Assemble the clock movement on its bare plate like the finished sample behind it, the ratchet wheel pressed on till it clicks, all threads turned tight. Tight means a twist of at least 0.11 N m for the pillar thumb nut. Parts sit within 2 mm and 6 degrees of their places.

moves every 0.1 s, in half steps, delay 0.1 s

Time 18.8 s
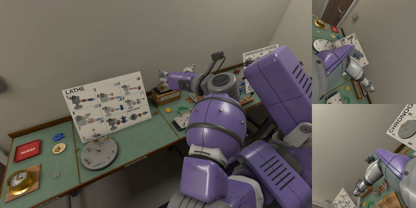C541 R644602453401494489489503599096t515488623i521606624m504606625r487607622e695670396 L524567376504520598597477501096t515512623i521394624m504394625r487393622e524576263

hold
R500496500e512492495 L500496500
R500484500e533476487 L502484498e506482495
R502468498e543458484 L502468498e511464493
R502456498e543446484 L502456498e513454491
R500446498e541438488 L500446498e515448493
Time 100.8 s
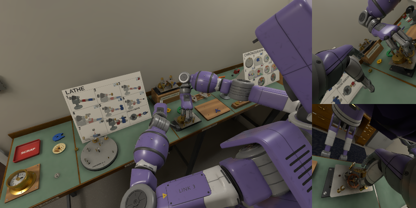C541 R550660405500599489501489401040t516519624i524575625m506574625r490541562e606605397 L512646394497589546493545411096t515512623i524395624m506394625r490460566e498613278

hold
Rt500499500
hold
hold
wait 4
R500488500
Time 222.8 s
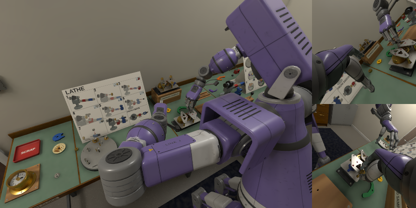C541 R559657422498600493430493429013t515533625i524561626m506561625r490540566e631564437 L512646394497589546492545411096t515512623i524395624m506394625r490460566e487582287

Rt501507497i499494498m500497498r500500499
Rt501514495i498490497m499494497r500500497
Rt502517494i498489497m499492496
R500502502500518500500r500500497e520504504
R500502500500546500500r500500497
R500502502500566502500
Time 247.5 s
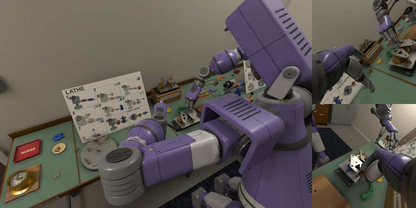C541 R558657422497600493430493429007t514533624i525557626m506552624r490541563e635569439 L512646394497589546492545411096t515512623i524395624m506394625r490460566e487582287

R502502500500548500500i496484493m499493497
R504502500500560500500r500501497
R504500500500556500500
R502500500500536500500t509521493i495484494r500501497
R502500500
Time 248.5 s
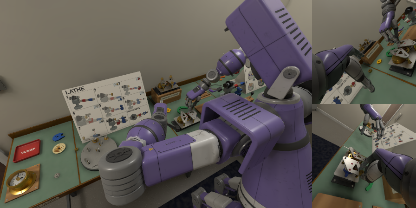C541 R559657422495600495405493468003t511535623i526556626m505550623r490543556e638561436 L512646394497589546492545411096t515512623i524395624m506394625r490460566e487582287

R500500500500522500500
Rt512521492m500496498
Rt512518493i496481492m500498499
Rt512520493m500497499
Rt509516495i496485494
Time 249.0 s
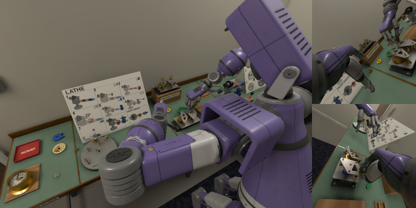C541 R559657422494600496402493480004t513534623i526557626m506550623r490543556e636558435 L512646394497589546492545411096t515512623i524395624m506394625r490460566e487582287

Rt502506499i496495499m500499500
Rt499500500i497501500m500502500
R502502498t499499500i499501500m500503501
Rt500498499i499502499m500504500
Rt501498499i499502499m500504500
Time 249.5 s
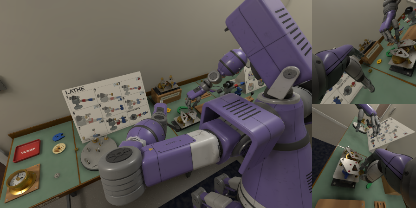C541 R559657422494600496402493480007t511533624i525559627m506550623r490543556e636558435 L512646394497589546492545411096t515512623i524395624m506394625r490460566e487582287

Rt501494500i499507499m500510501r500499502
Rt502494501i499508499m500514502r500499505
Rt502497501m501515502r500499505
Rt502501501i500501500m501507501r500499506
Ri500498500m501501500r500499505
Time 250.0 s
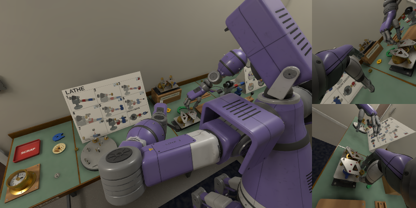C541 R559657422494600496402493480025t513527624i523568625m506567625r490542561e636558435 L512646394497589546492545411096t515512623i524395624m506394625r490460566e487582287

Rt501501500m500497500r500499504
hold
Rr500500501
Rr500500501
hold
R500500498500498500500
R500500498500490500500
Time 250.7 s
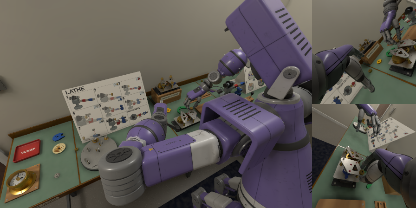C541 R559657422494600496402493480022t514529624i523565625m506565625r490541566e636558435 L512646394497589546492545411096t515512623i524395624m506394625r490460566e487582287

R498500498500464500500
R498500498500438500500
R500500500500428500500
R502500500500430500500
R500500500500456500500
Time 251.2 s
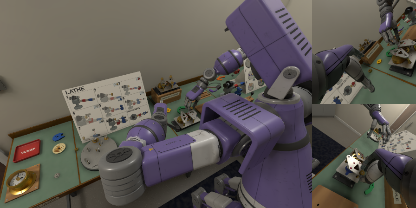C541 R559657421496600494418493444022t515529624i523565625m506565625r490541566e637566438 L512646394497589546492545411096t515512623i524395624m506394625r490460566e487582287

hold
hold
hold
Rt500502500i500498500m500498500
Rt500504500i500496500m500496500
Ri500496500m500496500
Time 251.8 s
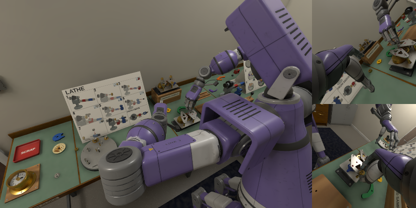C541 R559657421497600493430493429020t515529624i523565625m506564625r490541566e635570439 L512646394497589546492545411096t515512623i524395624m506394625r490460566e487582287

Rt500504500i500495500m500496500
Rt500499500i500495500m500495500
Ri500495500
Ri500499500m500495500
Ri500501500m500495500
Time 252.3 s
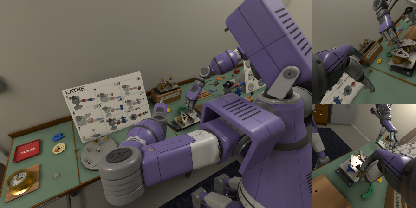C541 R559657421497600493430493429013t514530624i524559626m506557625r490541566e635570439 L512646394497589546492545411096t515512623i524395624m506394625r490460566e487582287

Rt501502500i500498500m500499500
Rt501511497i499493498m500497497r500500499
Rt502519494i498489496m499493495r500500497
Rt503524491i498487495m499489494
R502500500500504500500t502516495i498491497m499493497r500500497
R502500500500524500500r500500497
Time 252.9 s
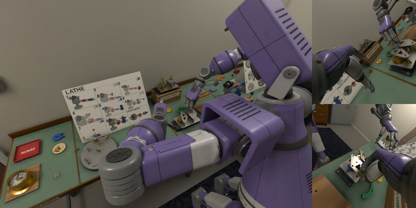C541 R559657421497600493430493429009t514533624i524558625m506555624r490541564e635570439 L512646394497589546492545411096t515512623i524395624m506394625r490460566e487582287

R502500500500546500500t503515495i498490496
R502500502500560500500t504518494i498488496m500493497r500500497
R502500502500556500500t505516495i498490496m500495498r500501497
R502500502500536500500t505518494i497489496m500493497
Rt506515495i497490496m500493497r500501497
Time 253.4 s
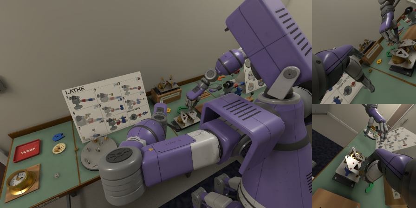C541 R559657422495600495408493461007t512534623i525557626m506555625r490541559e638562437 L512646394497589546492545411096t515512623i524395624m506394625r490460566e487582287

Rt506513496m500494497
Rt506516495i497489496m500492496r500501498
R500500500500502500500t507519493i496487495m499491495
R500500502500516500500t507520492i496486494m499490495r500501499
R502500502500528500500
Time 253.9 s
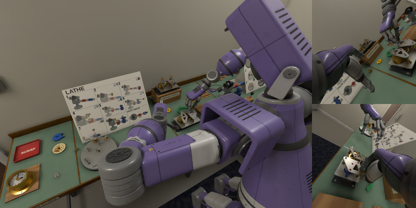C541 R559657422494600495406493467007t513534623i524557626m506555625r490542556e638561436 L512646394497589546492545411096t515512623i524395624m506394625r490460566e487582287

R500500502500520500500
R500500502500508500500
hold
hold
R500500502500508500500
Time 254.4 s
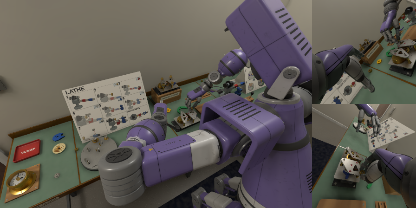C541 R559657422494600495402493480007t512534623i524558626m505555624r490543556e637558435 L512646394497589546492545411096t515512623i524395624m506394625r490460566e487582287

R498500502500514500500
R496498502500516502500e500494498
R500500504500518500500t509520493m500492496e510504503
R502500504502518498500
R502500504502516498500
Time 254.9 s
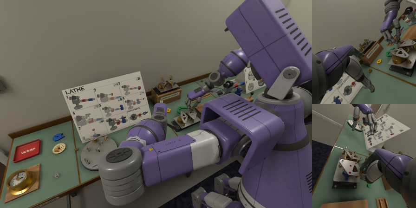C541 R559657422493600496401493491007t513534623i524557625m505554624r490543556e637557435 L512646394497589546492545411096t515512623i524395624m506394625r490460566e487582287

R502500502500510500500
Ri497484493
hold
R500500502
R500500500500504500500m500496498
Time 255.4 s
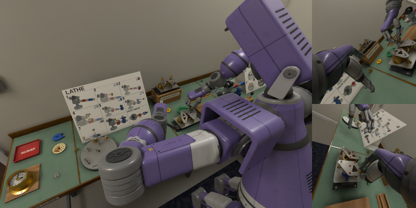C541 R559657422493600497400493499005t514535623i525558626m505552623r490543556e637557435 L512646394497589546492545411096t515512623i524395624m506394625r490460566e487582287

R500500500500520500500
R500500498500536500500i495482493e515518509
R502500498500530500500
Rt508517494i494483493m501497499
Rt509517493i494483492m501496498
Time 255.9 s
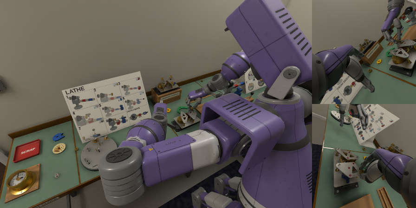C541 R560657422493600498402493517005t513536623i527557626m505553624r490543556e640560436 L512646394497589546492545411096t515512623i524395624m506394625r490460566e487582287

Rt509519493m500495497
Rt507515495i497485494m500496498
R500500496500500500500t503506498i498494498m500499499
Rt499500500i499501500m500501501
R502500496500500500500t500499500i499502500m500502500
R502500498t500499500i499502500m500502500
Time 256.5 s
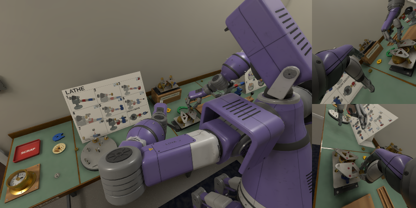C541 R559657422493600498402493518007t512534623i525559626m506553624r490543556e640561437 L512646394497589546492545411096t515512623i524395624m506394625r490460566e487582287

Rt501498500i499502500m500503500
R500500498t501495500i500505500m500507501r500500501
Rt502494501m500511501r500499505
Rt502497501i500503499m500511501
Ri499500500m500505501r500499505
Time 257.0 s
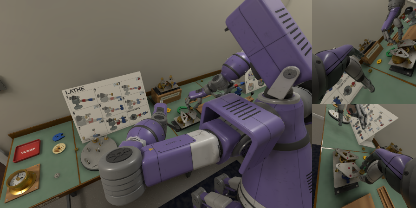C541 R560657422493600498402493518019t513530623i524565626m506561625r490543557e640561437 L512646394497589546492545411096t515512623i524395624m506394625r490460566e487582287

Rr500499505
Ri500499500m500498500r500499505
Rr500499504
hold
hold
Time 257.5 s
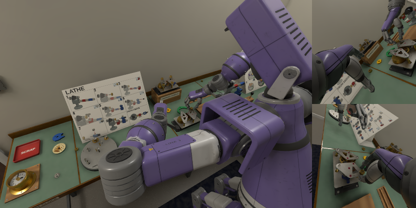C541 R560657422493600498402493518021t514529624i524565625m506565625r490541565e640561437 L512646394497589546492545411096t515512623i524395624m506394625r490460566e487582287

hold
Re519524508
R498500500e534546515
Re537556515
R500500500e539558512
Re541566510
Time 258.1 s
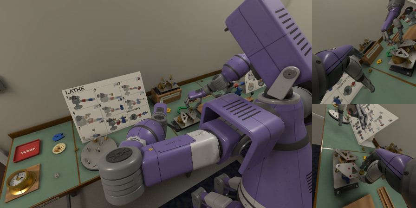C541 R559657422493600498402493518021t514529624i524565625m506565625r490540566e645568439 L512646394497589546492545411096t515512623i524395624m506394625r490460566e487582287

Re539570506
Re534576503
Re532576499
Re530578495
Re525576492
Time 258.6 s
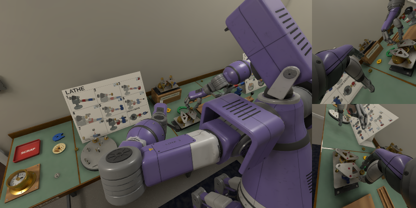C541 R559657422493600498402493518021t514529624i524565625m506565625r490540566e655587440 L512646394497589546492545411096t515512623i524395624m506394625r490460566e487582287

Re521576488
Re516576482
Re510568481
hold
hold
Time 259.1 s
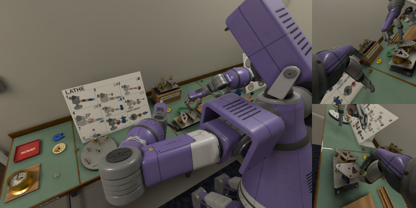C541 R559657422493600498402493518021t514529624i524565625m506565625r490540566e660607437 L512646394497589546492545411096t515512623i524395624m506394625r490460566e487582287

hold
R500500500
hold
R500500500500498500500
R500500500500496500500
R500500498500478500500
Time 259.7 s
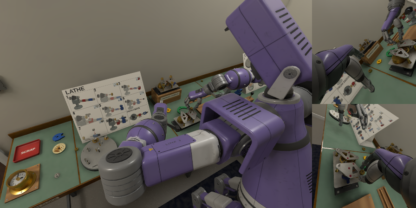C541 R559657422493600498402493517021t514529624i524565625m506565625r490540566e660608436 L512646394497589546492545411096t515512623i524395624m506394625r490460566e487582287

R502502498500448498500
R500502502500430498500
R498500504498424500500
R500500500498420500500
R502500496500416500500i500495499
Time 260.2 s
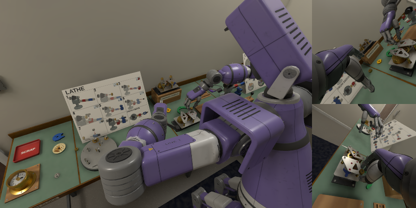C541 R559657423495600495406494466023t514529624i523569626m506565625r490540566e658602438 L512646394497589546492545411096t515512623i524395624m506394625r490460566e487582287

R503500492500404500500i501493498
R505500488498392498500i501491498
R509500485498384496500i502490498
R516500482497384494500i504489497
R525500484497414494500i506489497
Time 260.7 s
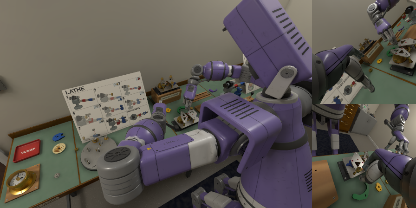C541 R556657423499600493470493405022t514529624i519566626m506564625r490540566e636606438 L511646394498589545492545411096t515512623i524395624m506394625r490460566e487582287

R512498497500464498500i502496499
Ri502499500
Ri500504501
Ri500505501
Ri499504501
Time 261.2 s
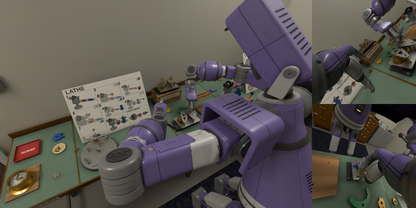C541 R559657422503600492496493400020t515529624i524562624m506564625r490540566e626606436 L512646394497589546492545411096t515512623i524395624m506394625r490460566e487582287

Rt500504500i500498501m500496500
Rt500505500i500497501
Ri500496500m500495500
Rt500504500i500495500m500495500
Rt500504500i500494500m501500500
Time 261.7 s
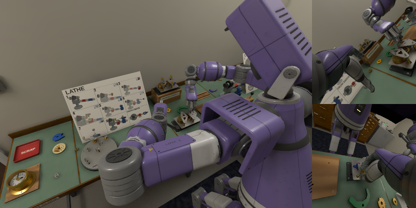C541 R559657422503600493496493400013t515533624i524561626m506561625r490540566e626606436 L512646394497589546492545411096t515512623i524395624m506394625r490460566e487582287

R500502500t501502499i499499499m500499499
Rt502511496i498496498m500495497r500500498
Rt502519492i498492496m499490495r500500497
R500500500502510500500t502516495m499492497
R500500500502532500500i499492497r500500497e533496509
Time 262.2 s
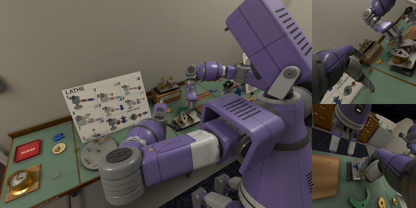C541 R559657422503600493495493400009t515535623i524559625m506559624r490541564e626606436 L512646394497589546492545411096t515512623i524395624m506394625r490460566e487582287

R498500500500552500500t501514495r500500497
R498500502498560500500i498493498
R496502502498552500500t502515495m500492497r500500497
R498500500500528500500t503514495m501494497
Rt504516494i498490496m500494497r500501497
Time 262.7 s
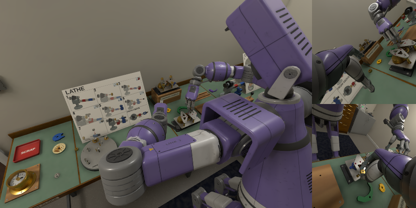C541 R559657422500600492454493411008t513536623i524560625m505558624r490541559e638606438 L512646394497589546492545411096t515512623i524395624m506394625r490460566e487582287

Rt505518493i498489496m500493497
R498500500500500502500t505521492i497488495m500492496r500501498
Rr500501499
Rt506520492r500501499
R498500500500506500500r500501499
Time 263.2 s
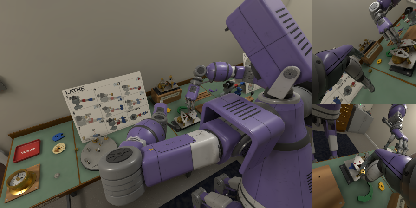C541 R559657422499600492453493412008t513536623i524560625m507557624r490542557e639607438 L512646394497589546492545411096t515512623i524395624m506394625r490460566e487582287

R496500502500520500500
R496500502500526500500e522494504
R496500502500516500500
R498500502500506500500
Rt506520492i497486495m499496499
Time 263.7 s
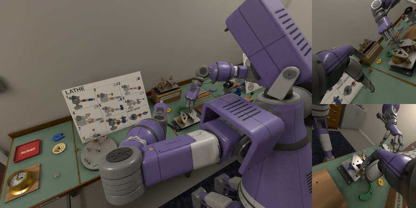C541 R558657422499600492441493419006t514536623i524561625m506554622r490543556e643606439 L512646394497589546492545411096t515512623i524395624m506394625r490460566e487582287

Ri497485495m499498500
Rt503512496i498491497m500499500
Rt500502499i500498499m501500499
Rt500499500i500501500m501501499
Rt500498500i500501500m500502500
Rt500498500i500502500m500502500
Rt500498500i500502500m500503500
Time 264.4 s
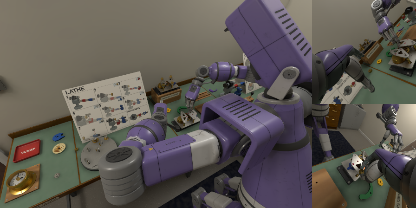C541 R558657422498600493441493420010t514534623i524563626m506555622r490543556e643606439 L512646394497589546492545411096t515512623i524395624m506394625r490460566e487582287

Rt500498500i500503500m500504500
hold
Rm500501500
Rt500499500i500500499m500502501r500499502
Rt501498501i500499500m500503502r500499505
Rt501497501m500504502r500499505
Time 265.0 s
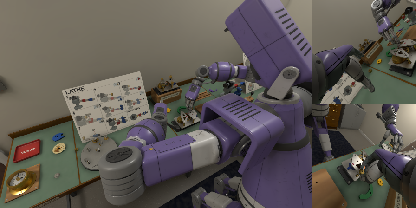C541 R558657422498600493441493420016t514532623i524566625m506559623r490543556e643606439 L512646394497589546492545411096t515512623i524395624m506394625r490460566e487582287

Rm500504502r500499506
Rr500499505
Rr500499504
hold
R502502498500496500500
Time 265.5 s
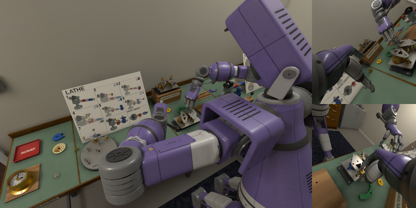C541 R558657422498600493441493420020t514529624i524565626m506564625r490541564e643606439 L512646394497589546492545411096t515512623i524395624m506394625r490460566e487582287

R502502498500476500500
R500502498500436500500
R500502496500402498500e394492488
R503502494500386498500
R502500496502402500500
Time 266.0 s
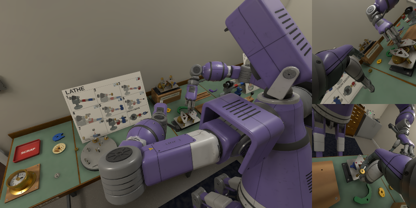C541 R559657422501600492479493402020t514529624i524565625m506563625r490540565e630606437 L512646394497589546492545411096t515512623i524395624m506394625r490460566e487582287

R500500498500444500500
Rm500502500
R502500500502498498500m500502500
hold
hold
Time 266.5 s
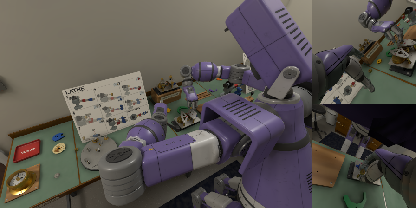C541 R559657422504600494524493403021t514529624i524565626m506565625r490540565e618604434 L512646394497589546492545411096t515512623i524395624m506394625r490460566e487582287

Rm500500501
Rt501502500i500498500r500500501
Rt501505500i500494500m500496500
R500502500m500495500
Rt500504500i500494500m500494500
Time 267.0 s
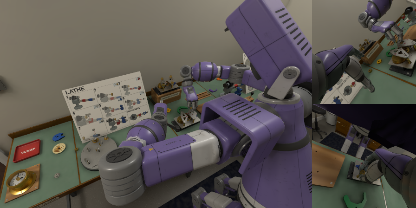C541 R559657422505600494524493403016t515532624i524562626m506563625r490540566e617604434 L512646394497589546492545411096t515512623i524395624m506394625r490460566e487582287

Rt500499500i500494500m500495500
Ri499499500m500495500
R500502502500500500500t500505499i499497499m500499499
Rt501515495i498494497m500496497r500500498
Rt502523492i498489496m499492496r500500497
